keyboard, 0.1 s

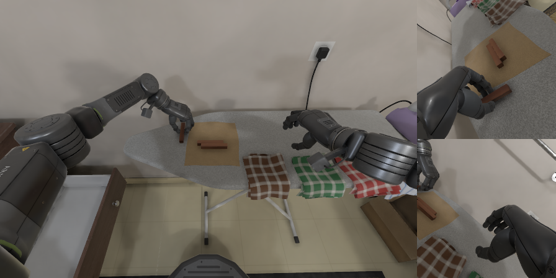R 234 388 346, -12 90 41, -24 -43 87, 42, tips 15 18 125, 21 75 126, 4 75 126, -13 76 122, -27 77 109. L -105 542 509, 0 100 0, -100 0 -3, 14, tips 15 -31 125, 24 -59 126, 7 -59 126, -10 -40 66, -22 -39 60. Base. Head 0 49. Camera 1440, 0 76 65, 100 0 0

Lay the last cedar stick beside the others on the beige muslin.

R> x1 L> x14 thumb 0 -5 -1 middle 0 2 -1 little 1 -1 -1
